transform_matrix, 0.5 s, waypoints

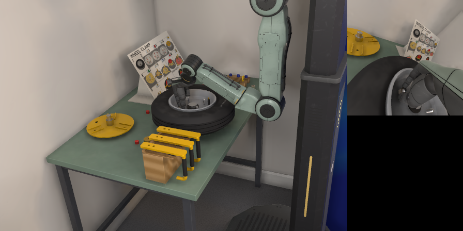R 481 -52 848, 0 0 -100, 73 -68 0, 5, tips 19 40 149, 21 74 150, 8 54 84, -14 51 74. Base. Camera -289 1327 1647, 45 -76 -47, -88 -47 -8
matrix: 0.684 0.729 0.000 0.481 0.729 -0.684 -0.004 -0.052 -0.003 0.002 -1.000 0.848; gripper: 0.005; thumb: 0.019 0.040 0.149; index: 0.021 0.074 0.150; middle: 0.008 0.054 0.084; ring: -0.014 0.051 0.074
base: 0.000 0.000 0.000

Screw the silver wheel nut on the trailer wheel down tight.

matrix: 0.685 0.729 -0.001 0.481 0.729 -0.685 -0.003 -0.052 -0.003 0.002 -1.000 0.849; gripper: 0.006; thumb: 0.006 0.041 0.148; index: 0.033 0.074 0.150
